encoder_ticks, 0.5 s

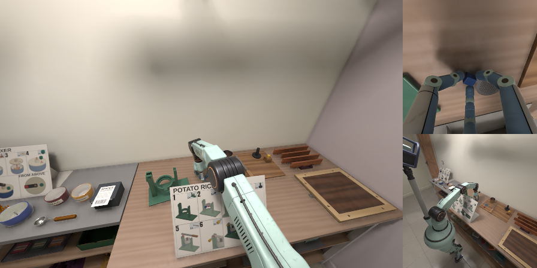R joints -10 68 43 -9 74 139, 646 82 19, -12 -16 -98, -58 -79 20, 26, tips 0 -20 147, 19 11 147, -19 11 147. Torso joints 316. Base. Camera 56 195 731, 84 -14 -53, -17 -99 0
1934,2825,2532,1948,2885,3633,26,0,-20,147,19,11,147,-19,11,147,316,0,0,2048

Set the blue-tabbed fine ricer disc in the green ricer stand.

1934,2830,2528,1945,2889,3634,1,0,-4,140,0,0,136,1,0,136,316,0,0,2048
